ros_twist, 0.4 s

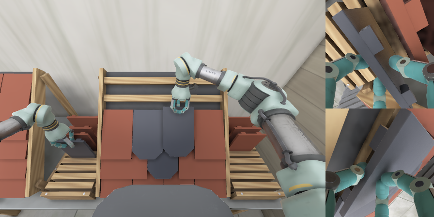R 557 -81 1121, -6 1 -100, -100 0 6, 12, tips 0 -24 150, 4 8 144, -5 7 143. L 454 522 962, 1 0 -100, 100 -1 1, 29, tips 0 23 146, 20 -11 146, -19 -11 146. Base. Head 0 42. Camera 110 3 1541, 74 0 -67, 0 -100 0

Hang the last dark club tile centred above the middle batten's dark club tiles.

right_twist: {linear: {x: 0.013, y: -0.001, z: -0.022}, angular: {x: 0.00, y: -0.14, z: 0.00}}
right_gripper: {position: 0.025}
right_thumb: {thumb_x: 0.000, thumb_y: 0.002, thumb_z: -0.001}
right_index: {index_x: 0.000, index_y: 0.000, index_z: 0.000}
right_middle: {middle_x: 0.000, middle_y: 0.000, middle_z: 0.000}
left_twist: {linear: {x: 0.000, y: 0.000, z: 0.000}, angular: {x: 0.00, y: 0.00, z: 0.00}}
left_gripper: {position: 0.030}
left_thumb: {thumb_x: 0.000, thumb_y: 0.000, thumb_z: 0.000}
left_index: {index_x: 0.000, index_y: 0.000, index_z: 0.000}
left_middle: {middle_x: 0.000, middle_y: 0.000, middle_z: 0.000}
cmd_vel: {linear: {x: 0.000, y: 0.000}, angular: {z: 0.000}}
head: {pan: 0.00, tilt: 0.00}
